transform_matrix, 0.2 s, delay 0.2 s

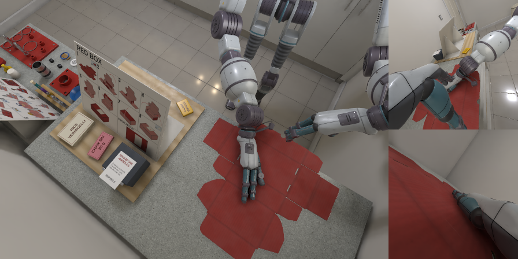R 811 96 784, 43 9 -90, 85 28 44, 34, tips 69 130 91, 37 179 118, 6 190 125. L 650 223 1014, 0 -2 -100, -43 90 -2, 119, tips 21 14 152, 30 -130 154, 6 -130 154. Base. Camera 1010 -28 1620, -33 -17 -93, -41 91 -2
right matrix: -0.291 0.854 0.431 0.811 0.956 0.281 0.088 0.096 -0.045 0.438 -0.898 0.784; gripper: 0.034; thumb: 0.069 0.130 0.091; index: 0.037 0.179 0.118; middle: 0.006 0.190 0.125
left matrix: -0.903 -0.429 0.002 0.650 -0.429 0.903 -0.018 0.223 0.006 -0.017 -1.000 1.014; gripper: 0.119; thumb: 0.021 0.014 0.152; index: 0.030 -0.130 0.154; middle: 0.006 -0.130 0.154
base: 0.000 0.000 0.000

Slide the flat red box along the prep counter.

right matrix: -0.300 0.851 0.431 0.748 0.950 0.305 0.059 0.096 -0.081 0.428 -0.900 0.771; gripper: 0.037; thumb: 0.076 0.125 0.094; index: 0.039 0.178 0.116; middle: 0.006 0.189 0.127
left matrix: -0.903 -0.429 0.004 0.652 -0.429 0.903 -0.018 0.223 0.004 -0.018 -1.000 1.016; thumb: 0.021 0.013 0.152
